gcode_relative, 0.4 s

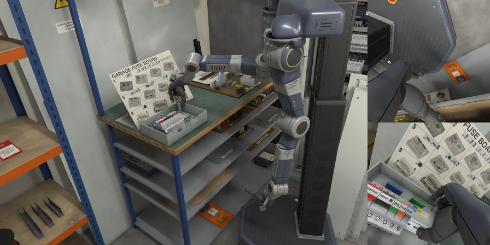R 527 -22 984, 0 0 -100, 84 -55 0, 37, tips 15 11 124, 16 82 126, 7 43 67, -10 41 59, -22 41 53. L 171 93 513, 72 -58 -38, 49 6 87, 96, tips 15 12 123, 21 -106 124, 4 -106 125, -13 -107 122, -28 -104 102. Base. Camera 162 1231 1616, 23 -84 -50, -97 -21 -10

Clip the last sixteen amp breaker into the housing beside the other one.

T1 G91 G1 X-37.3 Y-85.1 Z4.7 A-0.9 B0.7 C1.4 S38.0
T1 M100 (index) -1.0 0.6 0.0
T1 M100 (middle) 0.0 0.6 3.5
T1 M100 (ring) -0.7 0.2 4.0
T1 M100 (little) 1.0 -2.4 4.3
